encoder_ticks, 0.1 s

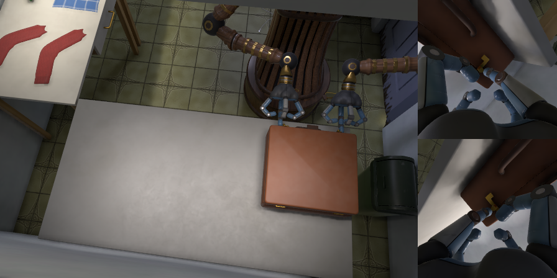R joints 68 44 -120 126 -25 -73 72, 668 -131 95, 91 0 -41, 41 0 91, 13, tips 0 2 177, 34 0 132, 0 34 132, -34 0 133. L joints 51 70 -128 127 -18 -82 103, 666 151 94, 91 0 -41, -41 0 -91, 15, tips 0 0 178, 34 0 132, 0 -34 132, -34 0 132. Torso joints 345. Base. Camera 1275 -350 1477, -33 -7 -94, -14 99 -2
2826,2546,679,3484,1769,1223,2869,13,0,2,177,34,0,132,0,34,132,-34,0,133,2633,2840,586,3492,1845,1111,3220,15,0,0,178,34,0,132,0,-34,132,-34,0,132,345,0,0,2048

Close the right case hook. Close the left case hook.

2841,2552,664,3495,1765,1221,2872,14,0,0,179,35,0,132,0,35,132,-34,0,133,2645,2842,577,3504,1837,1109,3220,14,0,0,179,34,0,133,0,-35,133,-34,0,132,345,0,0,2048
